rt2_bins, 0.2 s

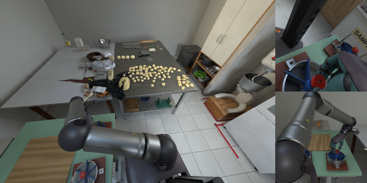R 365 369 107, 1 0 -100, -96 -27 -1, 22, tips 13 29 124, 22 66 125, 4 65 125, -13 61 122, -27 63 110. Base. Camera 18 135 810, 64 -19 -74, -29 -96 0

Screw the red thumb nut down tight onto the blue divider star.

0 128 128 127 129 127 43 237 128 126 129 128 129 129 128 129 129 128 128 128 128 128 128 128 128 128
